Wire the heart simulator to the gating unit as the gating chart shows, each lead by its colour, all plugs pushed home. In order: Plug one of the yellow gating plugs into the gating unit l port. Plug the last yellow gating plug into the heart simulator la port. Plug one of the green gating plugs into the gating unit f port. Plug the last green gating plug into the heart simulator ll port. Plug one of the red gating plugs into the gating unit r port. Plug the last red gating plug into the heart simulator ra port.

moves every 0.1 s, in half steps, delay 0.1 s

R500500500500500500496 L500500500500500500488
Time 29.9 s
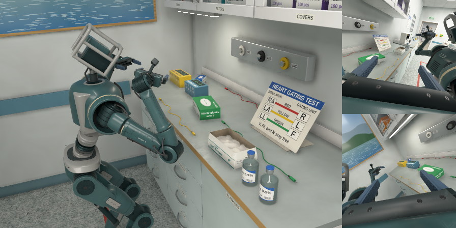C524 R475595587518507598594527480110e490661521 L434615706567507426426505433110e365674720

R505504496498504501500 L512504498501500502500
R514508491495508504493 L530510496501500504470
R526514483492516507500 L552518493501502508500
R536518477491522510491 L573526492500502513462
R543524472487526513500 L589532488501500516500
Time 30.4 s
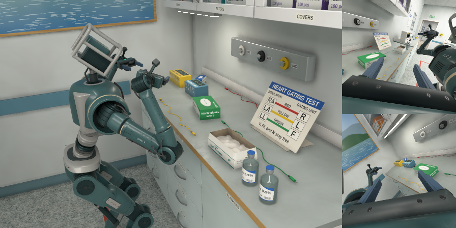C524 R479598583528513595590530469091e488661517 L444619705566511426425501434071e366670722

R548526469486528513491 L597534486504500518463
R548526469486530513500 L597530481505496520500
R545524470487528513500 L594524478505492521500
R543524470487528513492 L584520473506488523485
R542524469487526513500e474484456 L573514473507484525500e525430523
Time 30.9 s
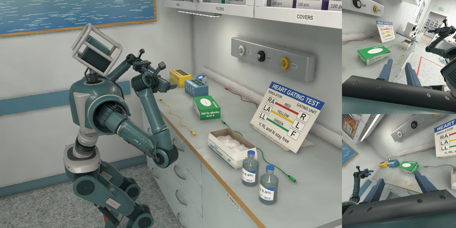C524 R491604576548528583576535445074e483658507 L468626699565526429428490431029e370652731

R542524469486526513491e467480448 L562508470507480525500e546464516
R544526468486528513500e469478453 L559502467508478525500e565484511
R545528465485530512491e474476460 L557500463509478526500e580488506
R547528465486530513500e469470458 L555498462510476528500
R546528463486530513491e460462452 L552498461510476528500
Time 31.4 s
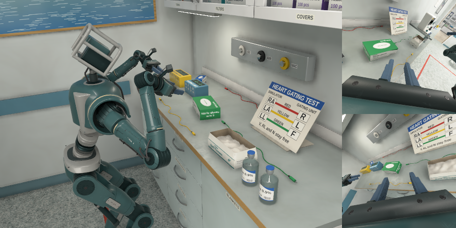C524 R504612566563546562552534422052e475652495 L485627690568549445448480417029e387646734

R545526464486530513500e464458457 L552498461509476526500
R545526464486530513492 L551498463509476526500
R545526465486530513500 L546498467510478524500
R541526465486530513494 L539498472510482522500
R537522466487528511500 L530498477506486517500
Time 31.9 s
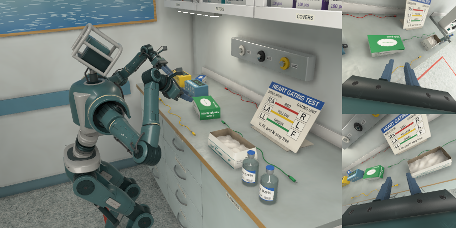C524 R515618558570560539528528408034e468641486 L496627682564567461467478408029e411639730

R532518470489524510496 L522498484504490511500
R524516477490518508500 L511500494502494506500
R518512485494512506500
R510506492497508503500 L500500500
hold
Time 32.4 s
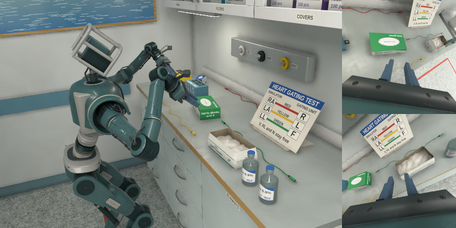C524 R521622553570567524512523403030e468637486 L499627680562571466473478406029e416637728

hold
hold
B500501503
B500506513
B500513527
B500520542
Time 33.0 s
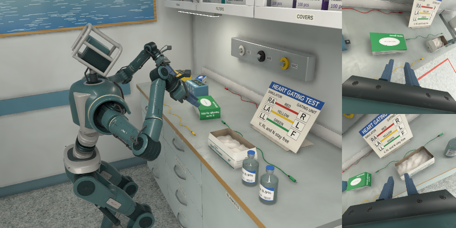C524 R521622556570567526513523404030e472637491 L496627683563571467475478406029e411637731

B500525555
B499529565
B499532572
B499535576
B499535577
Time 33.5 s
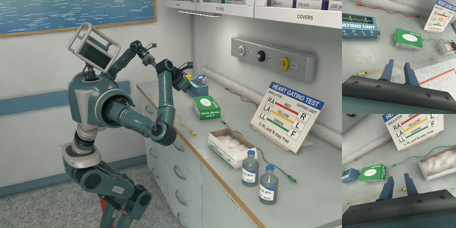C524 R522622599562567540534523409030e488637527 L470627717568571481496478403029e373637746

B499534575
B499532570
B499528561
B499523551
B500517539
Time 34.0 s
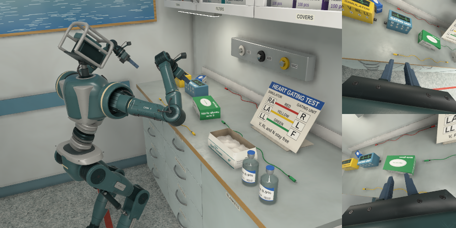C524 R510622646551567554556523420030e496637565 L431627747571570499521478405029e332637751

B500511524
hold
hold
hold
hold
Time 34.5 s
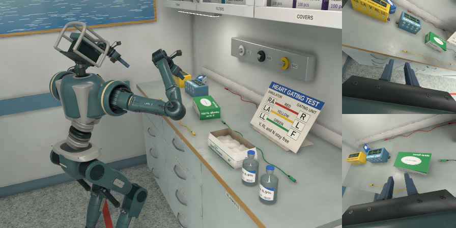C524 R506622656547567557560523424030e496637572 L421627752571570503526478406029e325637751

hold
hold
R501502497 L502500499
R505506490499506503500 L511502496497494503500
R507512478495514504500e489478474 L524504490496488508500
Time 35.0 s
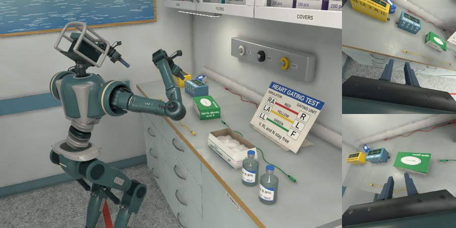C524 R506622655547567557560523423030e496637571 L421627752571571503527478406029e326636751

R513520464492522507500e480466454 L538506483494480513500
R517526452491526510500e470460443 L547508477491474516500
R520532447489530512500e462454439 L553510475489470517500
R523534443489532512500e453440438 L557510474489468518500
R520534442489534512500e451438445 L559510474489468518500
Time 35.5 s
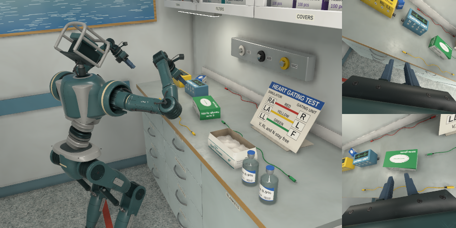C524 R510628645552575541540520411030e487625557 L432629747560579511548475416029e343630751

R518534441489536510500 L558510472489468518500
R515536444491536510500 L556512472489468518500
R513536447490536508500 L557514474491466518500
R512534449492536507500 L557522474494466515500
R511536452491536505500 L555528477498464513500e563462468
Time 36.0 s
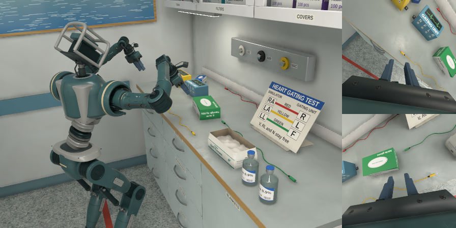C524 R515638630555582516508514401030e479616550 L447632740541589518574479437029e365622745

R509536452492536503500 L552534480502464512500
R505536454494536502500 L548538486508464510500
R505536458494536502500 L543548489513466506500
R503536461494538500500 L538552493516466505500
R502536461495538498500 L531556498520468502500
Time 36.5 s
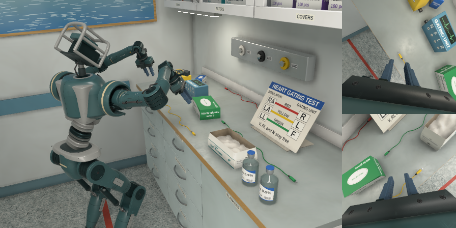C524 R517647619554584494475509404030e477612549 L460642736525591534592489463029e380618736

R501536460496538499500 L527558499523470500500
R499536460496538499500 L523558500525472500500
R500536462496536499500e503488508 L522560501526472502500
R500536462493536498500e501476508 L522560503528472501500
R499536460494536500500e500472513 L520558502525474500500
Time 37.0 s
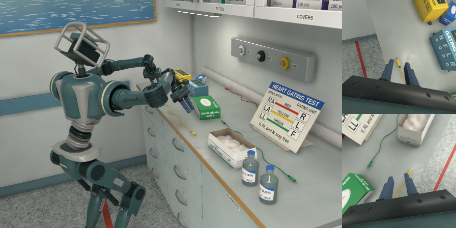C524 R517657609549583473444505417030e477608550 L466658736511581557599496487029e391623727

R500536462496538499500e504484511 L513564502519480500500
R500538464496536499500e506486513 L507564502511488501500
R499548477497526499500e512492515 L503558501504494501500
R499556490497514499500e516500516 L500544500
R497556499500506500500e517512513 L499526498
